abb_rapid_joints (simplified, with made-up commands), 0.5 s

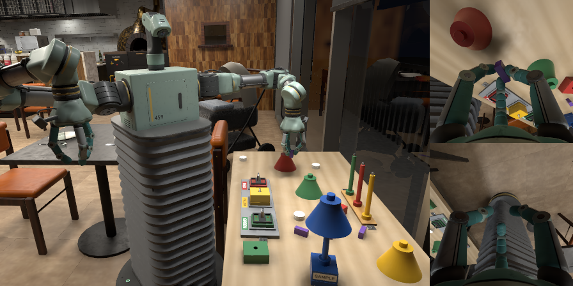R joints 126 73 -102 120 -118 131 -7, 354 -379 289, 0 0 -100, -99 -13 0, 33, tips 0 -25 147, 21 13 147, -21 12 147. L joints 93 84 -98 124 -125 103 42, 344 422 115, 1 1 -100, 83 56 1, 18, tips 0 15 148, 16 -10 148, -15 -10 148. Torso joints 332. Base. Camera 1144 -496 559, -79 53 -32, 57 82 -3
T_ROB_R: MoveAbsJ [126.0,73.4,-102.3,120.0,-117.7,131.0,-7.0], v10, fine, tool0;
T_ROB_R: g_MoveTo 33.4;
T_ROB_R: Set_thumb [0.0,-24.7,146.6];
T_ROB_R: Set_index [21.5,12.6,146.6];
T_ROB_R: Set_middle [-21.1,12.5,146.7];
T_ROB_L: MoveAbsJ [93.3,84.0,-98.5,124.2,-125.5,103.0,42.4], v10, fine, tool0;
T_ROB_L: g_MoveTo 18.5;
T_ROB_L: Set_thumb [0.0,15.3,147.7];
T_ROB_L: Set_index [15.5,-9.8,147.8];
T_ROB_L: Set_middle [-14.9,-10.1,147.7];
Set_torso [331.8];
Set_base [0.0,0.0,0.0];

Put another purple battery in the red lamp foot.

T_ROB_R: MoveAbsJ [125.9,73.5,-102.1,120.0,-117.8,131.2,-7.1], v10, fine, tool0;
T_ROB_R: g_MoveTo 33.3;
T_ROB_R: Set_thumb [0.0,-25.4,146.7];
T_ROB_R: Set_index [21.4,12.5,146.6];
T_ROB_R: Set_middle [-21.0,12.4,146.7];
T_ROB_L: MoveAbsJ [89.9,64.3,-97.0,133.1,-127.3,102.0,86.6], v300, fine, tool0;
T_ROB_L: g_MoveTo 3.7;
T_ROB_L: Set_thumb [0.0,6.0,143.6];
T_ROB_L: Set_index [12.6,-3.2,145.9];
T_ROB_L: Set_middle [-11.6,-3.2,145.1];
